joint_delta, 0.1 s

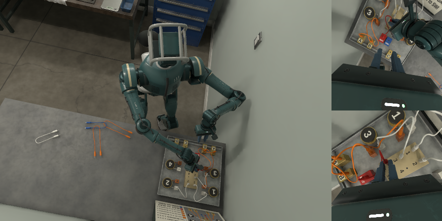R joints 81 -5 -92 46 81 -48 5, 633 127 873, 38 42 -82, 74 -67 0, 11. L joints 92 40 -71 108 80 -100 59, 489 152 1057, 34 -3 -94, -9 -100 0, 27. Torso joints 359. Base. Camera 739 -274 2203, -38 20 -91, 22 97 12

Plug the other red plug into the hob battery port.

R489508496509492509504489 B500500500
